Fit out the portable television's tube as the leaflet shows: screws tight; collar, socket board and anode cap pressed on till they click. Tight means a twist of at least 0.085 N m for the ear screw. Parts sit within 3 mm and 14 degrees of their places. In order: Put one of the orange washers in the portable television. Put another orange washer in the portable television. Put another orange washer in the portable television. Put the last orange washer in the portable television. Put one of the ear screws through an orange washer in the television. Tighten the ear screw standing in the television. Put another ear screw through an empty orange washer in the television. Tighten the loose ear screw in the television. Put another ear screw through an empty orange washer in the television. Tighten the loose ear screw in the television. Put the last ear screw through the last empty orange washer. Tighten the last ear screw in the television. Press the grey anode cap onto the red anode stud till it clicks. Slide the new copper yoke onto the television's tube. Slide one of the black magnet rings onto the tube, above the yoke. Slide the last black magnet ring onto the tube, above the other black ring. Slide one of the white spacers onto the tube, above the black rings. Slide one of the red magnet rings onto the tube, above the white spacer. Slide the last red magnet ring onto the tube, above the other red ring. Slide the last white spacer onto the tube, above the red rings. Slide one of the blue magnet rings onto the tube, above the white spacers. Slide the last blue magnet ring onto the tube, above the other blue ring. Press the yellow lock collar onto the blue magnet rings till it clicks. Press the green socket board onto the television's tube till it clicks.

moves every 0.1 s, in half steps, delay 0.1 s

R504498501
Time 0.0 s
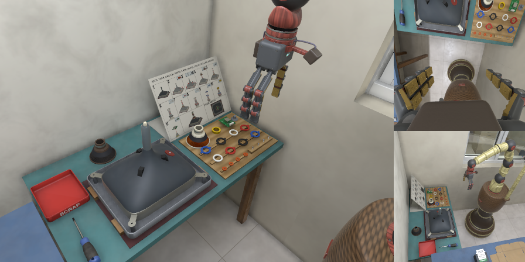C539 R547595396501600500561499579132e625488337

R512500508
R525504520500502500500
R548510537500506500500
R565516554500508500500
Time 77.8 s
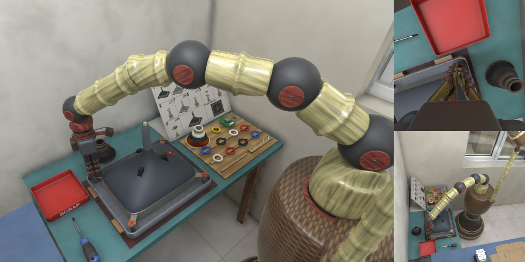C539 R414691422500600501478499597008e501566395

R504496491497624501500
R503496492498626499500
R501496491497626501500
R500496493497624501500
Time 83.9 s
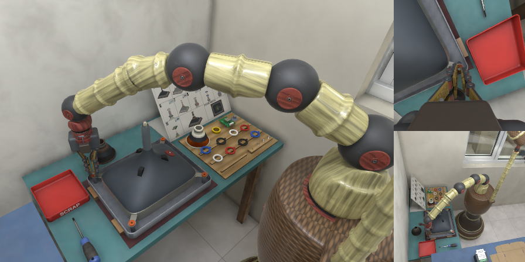C539 R413691424499600500400499500008e501568395

R509496497498622499500
R511496495498622499500
R509496494497624501500
R509498494497624501500
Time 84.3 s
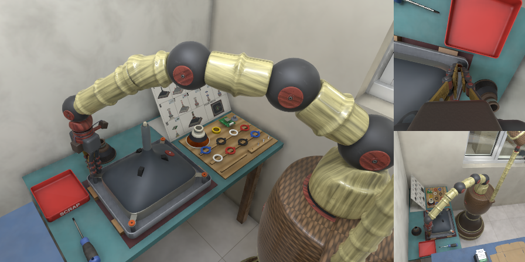C539 R414691423500600501427500569008e501567395

R507498493498622499500
R506498492498622499500
R506498492497622501500
R504498491497622501500
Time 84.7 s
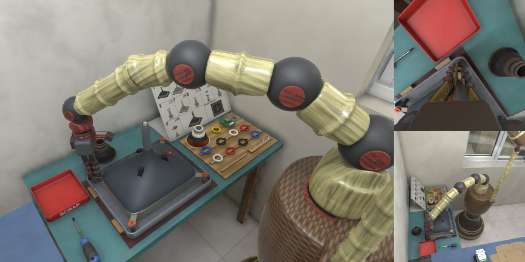C539 R414691422500600501506499600008e501566394

R501498491497622501500
R500498493497624501500
R500498493497624501500
R499498494497622501500
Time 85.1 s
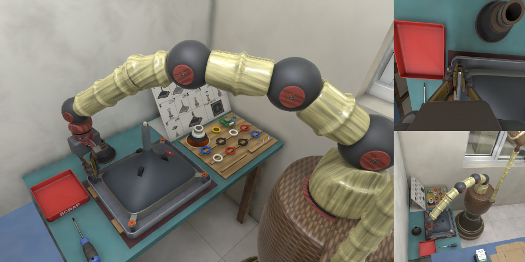C539 R413691421500600501586500550008e501567394

R498498496497622501500
R498498496497622501500
R497498498497622501500
R496498502499622502500
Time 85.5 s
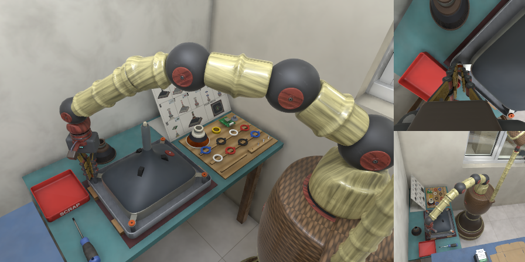C539 R412691420500600500597500478008e500568394

R498498503499624502500
R501498506500624500500
R503496507498624499500
R504496505498616499510
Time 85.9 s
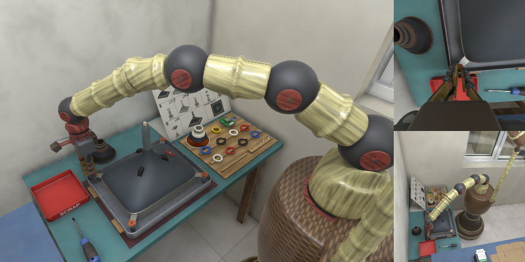C539 R411691421500600500546500411008e500570394

R503496502500574500507
R503496499502530501500
hold
hold
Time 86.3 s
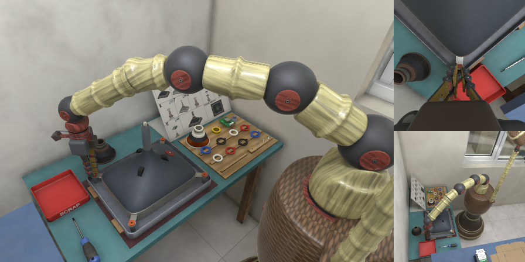C539 R411691422500600500503500400011e500570394

hold
R503498502
hold
hold
